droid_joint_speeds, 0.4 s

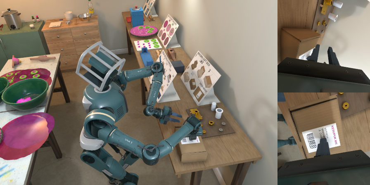R joints 78 28 -74 75 -92 84 -52, 563 -99 94, 4 30 -95, 99 10 7, 0. L joints 105 8 -118 118 32 -96 47, 492 17 150, 92 10 -38, 35 23 91, 28. Torso joints 333. Base. Camera 379 -1034 1156, -10 79 -60, 99 9 -6

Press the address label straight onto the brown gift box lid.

[0.01, 0.03, 0.01, 0.06, 0.01, 0.02, 0.04, 1.00, 0.01, 0.05, 0.04, 0.04, 0.08, -0.13, 0.03, 0.74, 0.000, 0.000, 0.000, 0.000]
